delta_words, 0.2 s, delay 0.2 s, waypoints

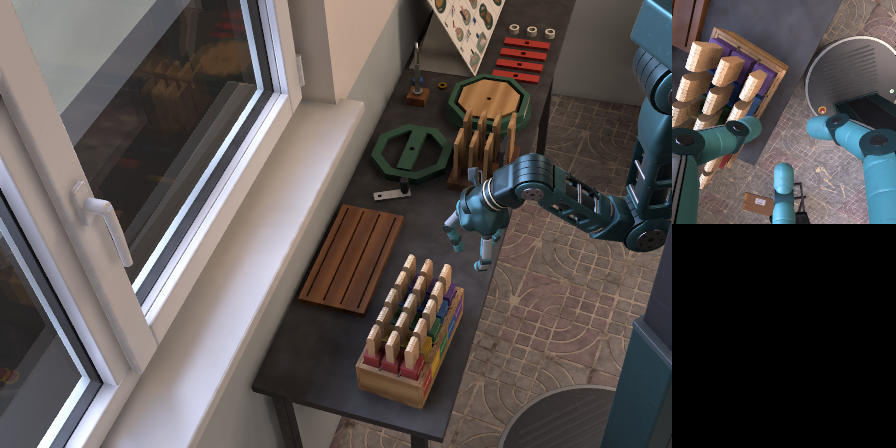R 154 1274 1087, -9 100 2, 91 10 -40, 46, tips 0 -31 153, 27 16 153, -27 16 153. Base. Camera 1527, -7 73 68, 100 9 0

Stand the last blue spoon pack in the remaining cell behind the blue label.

done
